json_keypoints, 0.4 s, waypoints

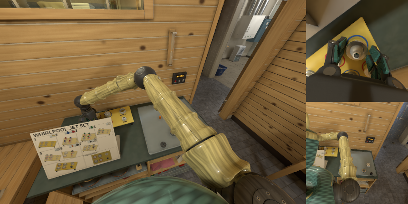R 791 215 87, 0 0 -100, 78 62 0, 67. Base. Head -22 40. Camera 129 -32 753, 71 -28 -64, -37 -93 0
{"arm": {"points": [790.8, 215.4, 206.7, 756.8, 188.4, 86.7, 824.6, 242.5, 86.7]}, "base": [0.0, 0.0, 0.000], "head": [-0.379, 0.698]}

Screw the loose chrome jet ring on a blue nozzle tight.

{"arm": {"points": [790.7, 215.6, 206.8, 787.9, 172.3, 86.8, 793.3, 258.9, 86.8]}, "base": [0.0, 0.1, 0.000], "head": [-0.376, 0.698]}
